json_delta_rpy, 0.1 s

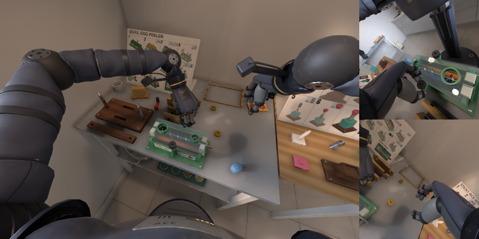R 437 -180 241, -1 -1 -100, 100 -8 0, 36, tips 15 21 124, 24 73 125, 7 72 125, -10 40 66, -21 39 59. L 449 30 117, 0 1 -100, 76 65 0, 28, tips 15 -25 124, 24 -69 125, 6 -68 126, -10 -40 64, -21 -39 58. Base. Head 6 52. Camera 125 8 543, 61 7 -79, 11 -99 0

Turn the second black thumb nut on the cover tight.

{"left": {"rotation": {"roll": 0.0, "pitch": 0.2, "yaw": 0.3}, "grip": 0.21, "thumb": {"thumb_x": 0.1, "thumb_y": -1.1, "thumb_z": 0.0}, "index": {"index_x": 0.0, "index_y": 2.3, "index_z": 0.0}, "middle": {"middle_x": 0.0, "middle_y": 2.8, "middle_z": 0.0}}}
